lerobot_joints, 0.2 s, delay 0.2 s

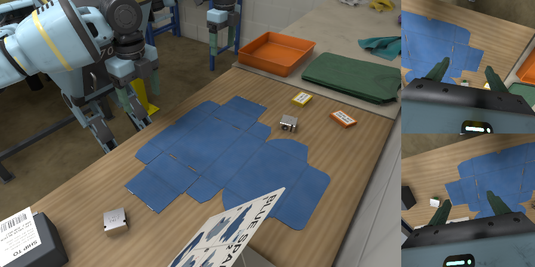R joints 128 40 -81 106 -78 101 -112, 474 -172 233, -1 2 -100, 0 100 2, 83. L joints 129 43 -82 109 -76 101 -112, 464 184 236, -1 -2 -100, 0 100 -2, 83. Torso joints 390. Base. Camera 937 -479 595, -49 55 -68, 77 64 -4
{"right_j1.pos": 127.7, "right_j2.pos": 39.9, "right_j3.pos": -81.2, "right_j4.pos": 106.3, "right_j5.pos": -77.8, "right_j6.pos": 101.2, "right_j7.pos": -111.6, "right_grip.pos": 75, "left_j1.pos": 129.3, "left_j2.pos": 42.6, "left_j3.pos": -82.3, "left_j4.pos": 108.7, "left_j5.pos": -76.3, "left_j6.pos": 100.5, "left_j7.pos": -111.9, "left_grip.pos": 76, "t1.pos": 389.5, "forward.pos": 0.0, "left.pos": 0.0, "turn_left.pos": 0.0}

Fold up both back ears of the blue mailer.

{"right_j1.pos": 122.0, "right_j2.pos": 36.8, "right_j3.pos": -84.8, "right_j4.pos": 92.9, "right_j5.pos": -85.2, "right_j6.pos": 95.1, "right_j7.pos": -123.9, "right_grip.pos": 59, "left_j1.pos": 123.1, "left_j2.pos": 37.6, "left_j3.pos": -86.2, "left_j4.pos": 94.5, "left_j5.pos": -83.9, "left_j6.pos": 94.3, "left_j7.pos": -122.6, "left_grip.pos": 59, "t1.pos": 389.2, "forward.pos": -0.1, "left.pos": 0.0, "turn_left.pos": 0.0}
